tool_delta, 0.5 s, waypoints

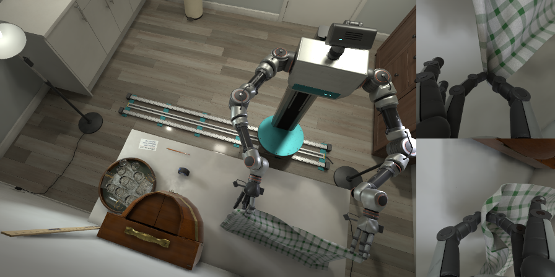R 141 1121 111, -29 32 -90, -23 89 39, 0, tips 0 -13 143, 23 84 143, 0 4 141, -23 85 142. L 630 1122 -47, -29 32 -90, 63 78 7, 0, tips 0 11 145, 23 -77 145, 0 -5 148, -23 -77 145. Base. Camera 2272, -3 92 40, 100 3 0

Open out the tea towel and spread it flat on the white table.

R467591456474491501500t500522488i500505496m500475485r500504498 L556580455478516500500t500472484i500499500m500540469r500499499 B500500500
